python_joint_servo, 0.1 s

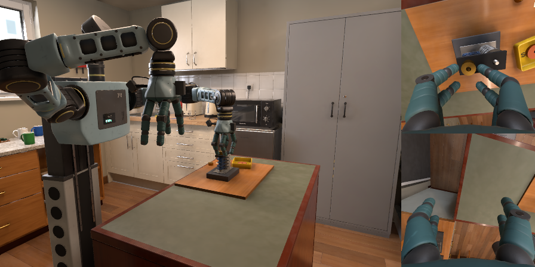R joints 129 59 -113 90 -71 101 119, 481 -339 1144, 0 0 -100, 0 100 0, 112, tips 19 -66 131, 19 66 131, -19 66 131, -19 -66 131. L joints 94 31 -95 82 -86 87 118, 537 137 988, 0 0 -100, 39 92 0, 31, tips 18 23 131, 19 -24 131, -19 -23 131, -19 23 131. Torso joints 717. Base. Camera 730 -905 1253, -27 95 -18, 96 27 -1
right.servo_j([2.245, 1.028, -1.969, 1.567, -1.237, 1.763, 2.073])
right.gripper.move(0.112)
right.move_thumb(0.019, -0.066, 0.131)
right.move_index(0.019, 0.066, 0.131)
right.move_middle(-0.019, 0.066, 0.131)
right.move_ring(-0.019, -0.066, 0.131)
left.servo_j([1.642, 0.549, -1.657, 1.433, -1.503, 1.526, 2.051])
left.gripper.move(0.031)
left.move_thumb(0.018, 0.023, 0.131)
left.move_index(0.019, -0.024, 0.131)
left.move_middle(-0.019, -0.023, 0.131)
left.move_ring(-0.019, 0.023, 0.131)
torso.move(0.717)
base.move(0.000, 0.000, 0.000)

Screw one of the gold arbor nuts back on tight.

left.servo_j([1.640, 0.558, -1.659, 1.433, -1.504, 1.523, 2.270])
left.move_middle(-0.019, -0.022, 0.131)
